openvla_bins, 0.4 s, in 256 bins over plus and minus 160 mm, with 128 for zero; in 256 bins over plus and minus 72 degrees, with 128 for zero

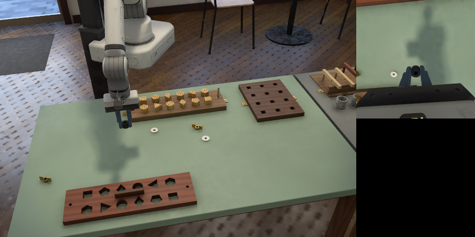R -184 18 1215, 4 79 61, -99 13 -11, 22. Base. Camera 1642, -4 -79 -62

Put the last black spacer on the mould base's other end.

190 97 162 128 128 128 29 128 128 128
